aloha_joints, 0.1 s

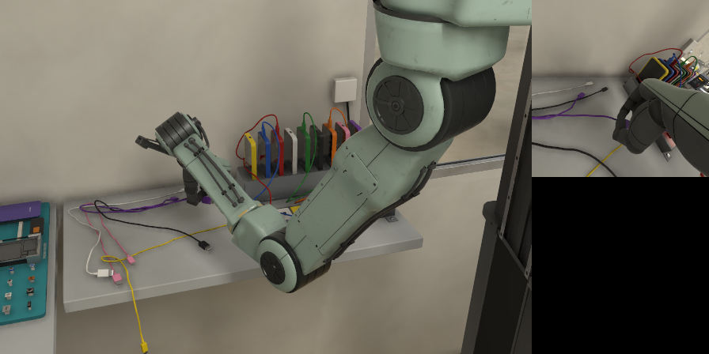R joints 49 27 89 -33 -95 66, 408 -541 906, 11 -7 -99, -53 -85 0, 0, tips 23 48 129, 25 61 131, 8 54 76, -14 52 67. Torso joints 645. Camera 285 672 1612, -2 -88 -47, -100 2 -1
[0.863, 0.467, 1.561, -0.577, -1.666, 1.147, 0.00, 0.023, 0.048, 0.129, 0.025, 0.061, 0.131, 0.008, 0.054, 0.076, -0.014, 0.052, 0.067, 0.645]

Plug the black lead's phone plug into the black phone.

[0.847, 0.475, 1.545, -0.601, -1.701, 1.199, 0.00, 0.028, 0.078, 0.107, 0.032, 0.034, 0.107, 0.008, 0.054, 0.076, -0.014, 0.052, 0.067, 0.645]
